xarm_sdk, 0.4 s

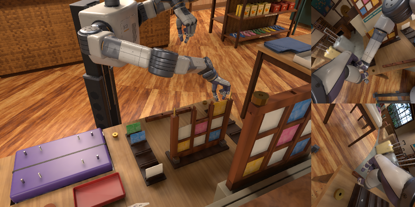R 610 50 42, 17 -19 -97, 75 67 0, 12, tips 15 28 124, 15 65 125, 6 43 74, -10 40 66, -22 39 60. L 404 16 349, 0 0 -100, -87 50 0, 3, tips 15 -34 124, 16 -60 125, 7 -44 74, -10 -40 66, -21 -39 59. Base. Camera 663 -941 719, -32 73 -60, 93 38 -3
right.set_servo_cartesian([609.7, 49.9, 42.0, -180.0, 14.9, 131.8])
right.set_gripper_position(103)
right.move_thumb(15.1, 27.8, 124.1)
right.move_index(15.3, 65.5, 125.3)
right.move_middle(6.4, 43.4, 74.1)
right.move_ring(-9.7, 39.9, 65.9)
right.move_little(-21.6, 38.7, 59.8)
left.set_servo_cartesian([403.6, 15.5, 348.7, -179.9, 0.2, -120.1])
left.set_gripper_position(26)
left.move_thumb(15.2, -33.9, 124.5)
left.move_index(15.9, -60.0, 125.0)
left.move_middle(6.6, -43.7, 74.4)
left.move_ring(-9.7, -40.1, 65.9)
left.move_little(-21.1, -38.9, 59.3)
base.move(0.0, 0.0, 0.0)

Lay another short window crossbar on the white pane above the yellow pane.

right.set_servo_cartesian([610.9, 49.7, 32.7, -180.0, 14.7, 132.0])
right.move_thumb(15.2, 27.7, 124.1)
right.move_index(15.1, 65.4, 125.2)
right.move_middle(6.3, 43.5, 74.3)
right.move_ring(-9.8, 39.9, 65.8)
right.move_little(-21.4, 38.7, 59.8)
left.set_servo_cartesian([403.5, 15.2, 348.5, -179.8, 0.2, -120.1])
left.set_gripper_position(27)
left.move_thumb(15.6, -33.4, 124.5)
left.move_index(15.0, -60.6, 125.0)
left.move_middle(6.6, -43.7, 74.5)
left.move_ring(-9.7, -40.2, 66.1)
left.move_little(-20.8, -39.0, 58.5)
